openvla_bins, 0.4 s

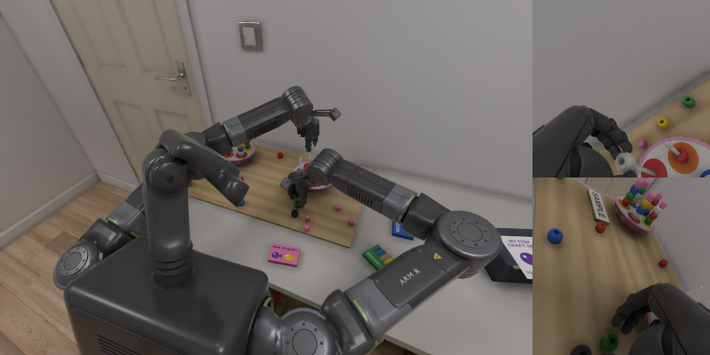R 101 69 846, 7 77 64, -42 -56 72, 29, tips 15 25 125, 24 69 126, 6 68 125, -10 40 66, -21 39 59. L 150 -109 908, 7 77 64, -39 61 -69, 19, tips 15 -30 124, 24 -63 125, 6 -64 125, -10 -41 63, -22 -40 57. Base. Camera 1403, -7 -77 -64

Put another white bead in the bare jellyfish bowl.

129 137 136 128 128 128 76 128 128 128 128 128 128 128 128 128 128 128 128 128 128 128 130 151 147 128 128 128 5 129 124 126 128 130 127 128 130 127 128 128 125 129 127 126 128 128 128
